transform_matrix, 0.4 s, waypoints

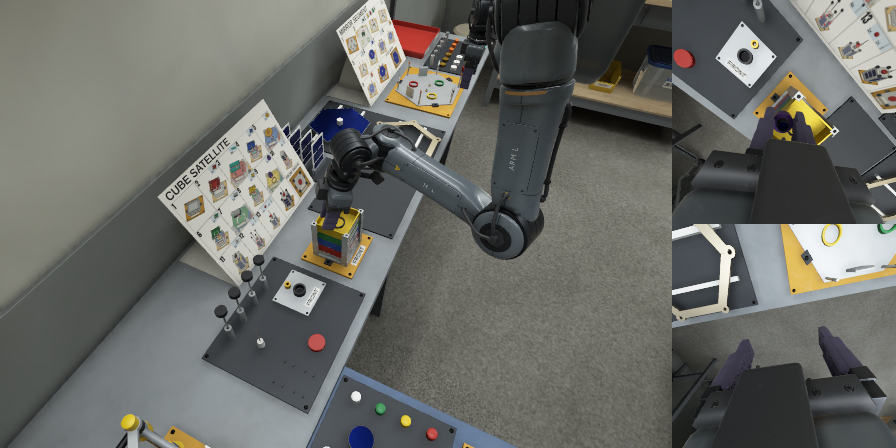R 170 -440 181, 0 0 -100, 0 -100 0, 94. L 325 314 160, 20 12 -97, 54 -84 1, 28. Base. Camera 47 858 862, 28 -59 -76, -90 -43 0
right matrix: 1.000 0.001 0.000 0.170 0.001 -1.000 0.001 -0.440 0.000 -0.001 -1.000 0.181; gripper: 0.094
left matrix: 0.817 0.542 0.197 0.325 0.530 -0.840 0.116 0.314 0.228 0.010 -0.974 0.160; gripper: 0.028
base: 0.000 0.000 0.000

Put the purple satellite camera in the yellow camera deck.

right matrix: 1.000 0.001 0.001 0.170 0.001 -1.000 0.001 -0.440 0.001 -0.001 -1.000 0.181
left matrix: 0.838 0.503 0.212 0.322 0.488 -0.864 0.123 0.272 0.245 0.001 -0.969 0.152; gripper: 0.000
